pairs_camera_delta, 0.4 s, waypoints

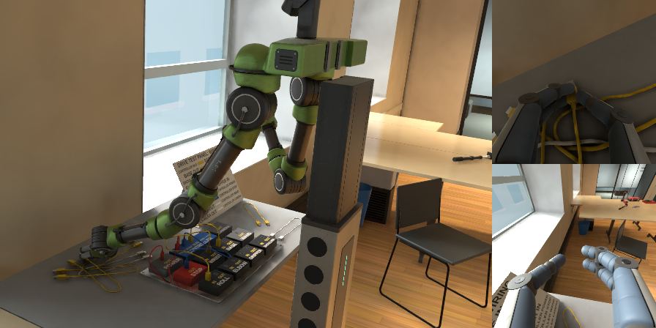R 69 -204 2375, 28 8 96, 95 7 -29, 24, tips 0 -21 145, 12 20 146, -12 20 146. L -576 337 1871, -70 35 62, 70 19 69, 5, tips 0 11 143, 12 -8 144, -12 -15 146. Base. Camera 927, 7 -95 -29

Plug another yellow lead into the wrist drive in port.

R: position x=+1 y=+0 z=+0 | L: position x=+31 y=-38 z=+62 rotation rx=+0.0 ry=+0.0 rz=+0.1 grip=-5 thumb thumb_x=+0 thumb_y=-8 thumb_z=-4 index index_x=+0 index_y=+3 index_z=+0 middle middle_x=+0 middle_y=+11 middle_z=-4 | base forward=+0 left=+0 turn_left=+0.0
